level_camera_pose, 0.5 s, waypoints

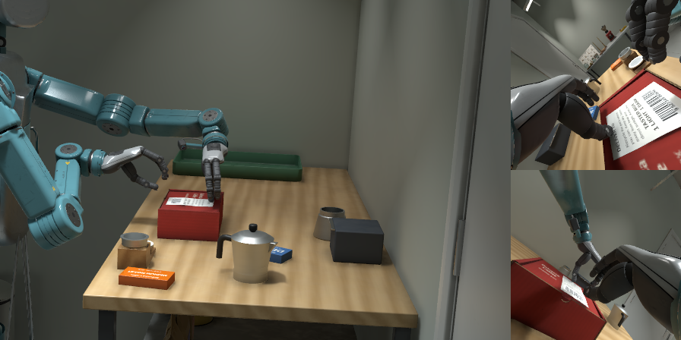R -216 424 1944, 79 61 -3, 61 -79 -6, 22, tips 16 28 124, 21 65 125, 4 65 125. L -81 448 1911, 9 94 -33, -8 33 94, 58, tips 16 -10 124, 21 -83 125, 4 -83 125. Base. Camera 548, 1 19 98, 100 -6 0
R446606736579561497561421494022t500500500i500500500m500500500 L480612728509594467492533594058t500500500i500500500m500500500 B500500500

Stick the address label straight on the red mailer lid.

R446606727576563484561422485063t499477500i500523500m500523500 L473611728509594467493534594059t499501500
